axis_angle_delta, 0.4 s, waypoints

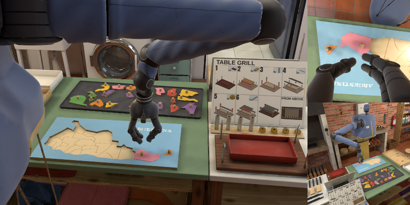R 443 -440 876, 5 2 -100, 3 100 3, 13, tips 0 -18 176, 15 17 178, -15 17 177. Base. Camera -636 -547 1670, 86 5 -50, 5 -100 -2

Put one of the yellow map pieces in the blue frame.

position: 12.7 -5.1 0.7; rotation: 0.03 0.03 -1.00 23.2; gripper: 1.4; thumb: 0.0 -0.1 0.1; index: 0.0 0.0 0.1; middle: 0.0 0.0 0.1
base: 0.0 0.0 0.0
